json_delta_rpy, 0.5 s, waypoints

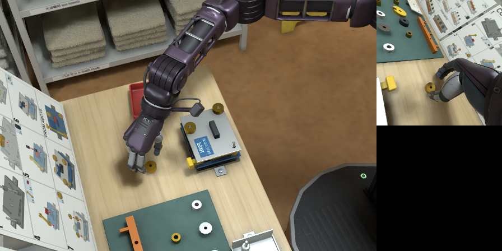R 649 -101 892, 0 0 -100, 85 53 0, 38, tips 13 15 104, 20 65 105, 6 66 105, -8 34 56, -18 33 50. Base. Camera 766 552 1923, -18 -56 -81, -94 34 -3

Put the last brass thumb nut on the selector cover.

{"arm": {"position": {"x": -0.7, "y": -1.2, "z": -13.2}, "rotation": {"roll": 0.0, "pitch": 0.0, "yaw": 0.2}, "grip": 0.48, "thumb": {"thumb_x": 0.0, "thumb_y": -1.0, "thumb_z": 0.0}, "index": {"index_x": 0.0, "index_y": -0.2, "index_z": 0.0}, "middle": {"middle_x": 0.0, "middle_y": -1.0, "middle_z": 0.0}, "ring": {"ring_x": 0.0, "ring_y": 0.0, "ring_z": 0.2}, "little": {"little_x": 0.8, "little_y": -0.5, "little_z": -0.3}}}
